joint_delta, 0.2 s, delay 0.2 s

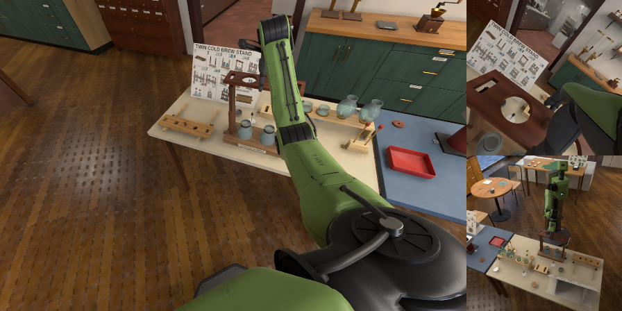R joints 56 25 78 -101 24, 650 -408 319, 2 0 -100, 76 -65 1, 83, tips 19 0 124, 22 103 125, 4 93 126, -10 40 66. Torso joints 667. Base. Head -25 52. Camera 118 -32 685, 56 -26 -79, -42 -91 0

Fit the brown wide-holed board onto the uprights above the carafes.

R480499508514515485t498516501i500501499m501484499r500500500
